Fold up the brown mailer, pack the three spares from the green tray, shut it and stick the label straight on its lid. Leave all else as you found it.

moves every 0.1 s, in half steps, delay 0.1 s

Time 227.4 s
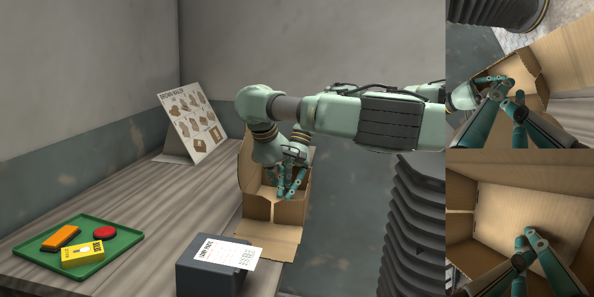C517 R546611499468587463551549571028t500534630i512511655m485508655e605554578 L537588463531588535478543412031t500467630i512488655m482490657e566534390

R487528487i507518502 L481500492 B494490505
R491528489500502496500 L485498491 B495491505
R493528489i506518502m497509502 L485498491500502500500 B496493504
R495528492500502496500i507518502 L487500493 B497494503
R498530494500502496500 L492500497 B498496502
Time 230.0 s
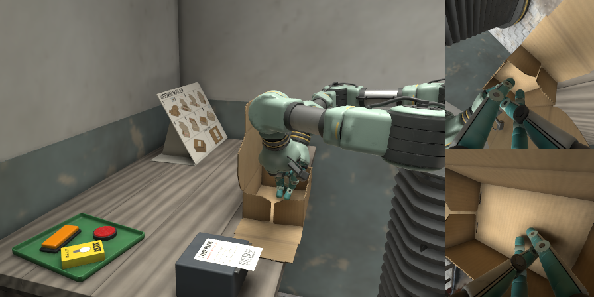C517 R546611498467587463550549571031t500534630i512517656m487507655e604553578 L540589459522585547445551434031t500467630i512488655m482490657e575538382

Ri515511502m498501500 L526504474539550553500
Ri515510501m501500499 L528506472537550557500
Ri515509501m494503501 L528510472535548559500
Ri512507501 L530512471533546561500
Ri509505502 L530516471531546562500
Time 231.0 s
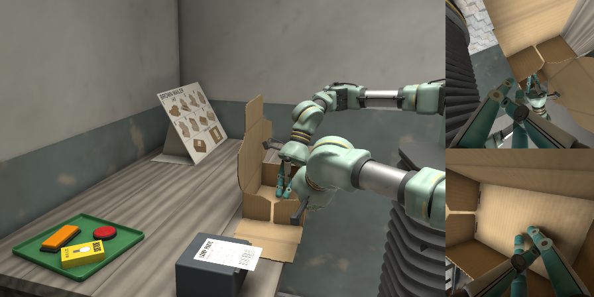C517 R546611499467587463551549571029t500534630i515516656m490505654e605553578 L550595448499564577400492505031t500467630i512488655m482490657e597555352

Ri510504502 L536532471522534574500
Ri511505502 L534534471522532576500
Ri511504502 L532538473520528577500
Ri508504502 L528540476518526577500
Ri507503501 L522544480517524579500
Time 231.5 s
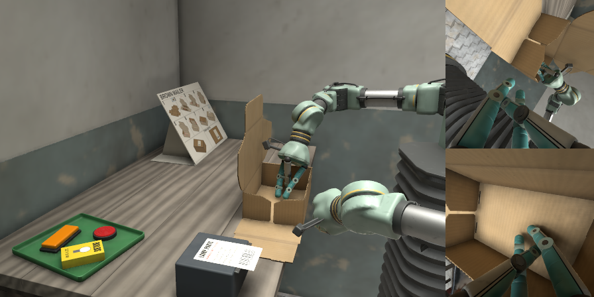C517 R546611499467587463551549571029t500534630i517515656m490505654e605553578 L557601442488547588422442521031t500467630i512488655m482490657e612562342

Ri505503501 L517548483517522581500
Ri503502501 L511552485515518583500
Ri504503501 L505556488515516583500
Ri502502501 L499558492513512583500
Ri502502500 L494562495513510583500e532602527
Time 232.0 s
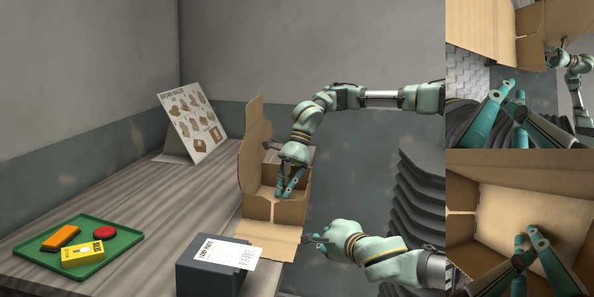C517 R546611499467587464551549571028t500534630i516513657m490505654e605554578 L559613438479525594474405520031t500467630i512488655m482490657e623577340

Ri500501500 L488564497511506585500
Ri502502500 L488558499508504576500
R502502500i503503501 L492538501506502552500
hold
Ri501503500
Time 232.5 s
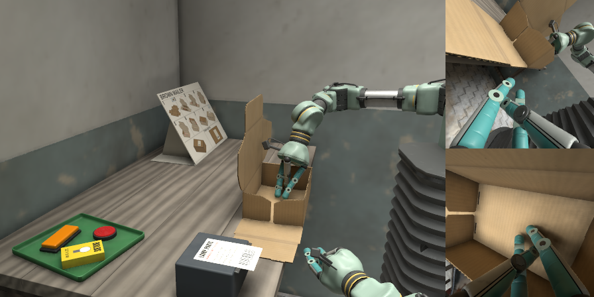C517 R545611499467587464551549571028t500534630i516513656m490505654e605554578 L556622438475509596518403514031t500467630i512488655m482490657e628593346

Ri500502500
L500498502
hold
R502508500i499502500
R502512500
R504518500
R504524500i500502500
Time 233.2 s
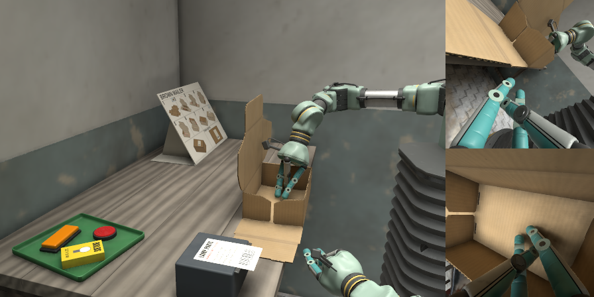C517 R545611499467587464551549571027t500534630i515513656m490505654e605554578 L556622438475509596520403514031t500467630i512488655m482490657e628594347

Ri500502500
R504524498i500503500
Ri499504500
Ri499506500
hold
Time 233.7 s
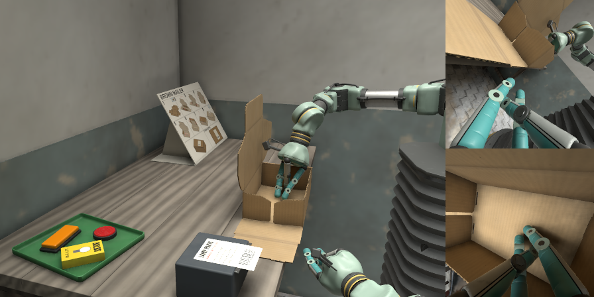C517 R545612500466587464551549571024t500534630i513508655m490505654e605554579 L556622438475509596520403514031t500467630i512488655m482490657e628594347

Ri500509500
R503520494
R505524494i500510500
R505526494i500511501m494504501
Ri501512502
R506526496i502514502m492506501
